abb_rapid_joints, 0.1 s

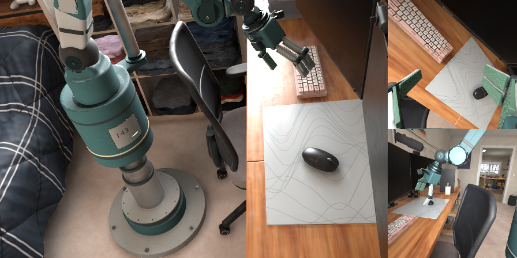R joints -45 19 147 -4 62 136, 558 509 163, 37 29 -88, 93 -5 37, 164. Torso joints 170. Camera 1272 -291 1008, -63 33 -70, 62 76 -20
MoveAbsJ [-45.4,18.9,146.7,-4.0,62.3,136.3], vmax, fine, tool0;
g_MoveTo 164.0;
Set_torso [169.6];

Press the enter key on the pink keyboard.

Stop;
